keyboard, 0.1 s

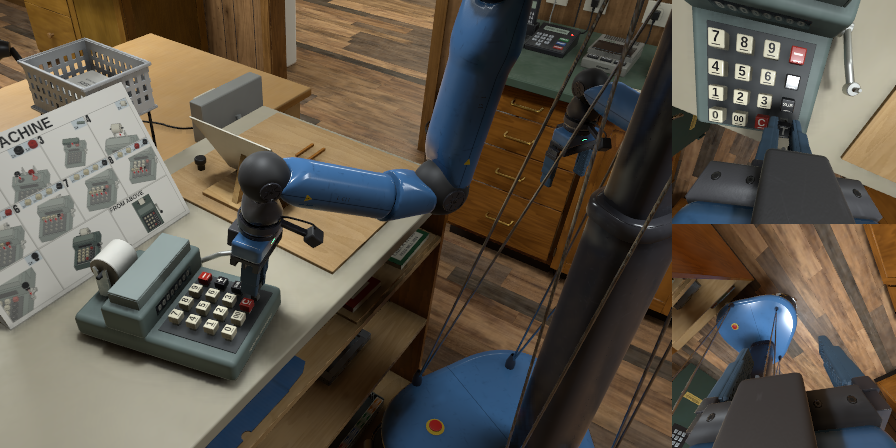R 551 761 1170, 0 100 0, 88 0 47, 94. L -122 705 733, -14 99 5, 33 0 94, 18. Base. Camera 1636, 2 62 79, 100 -3 0

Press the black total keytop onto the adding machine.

L> f2 x18
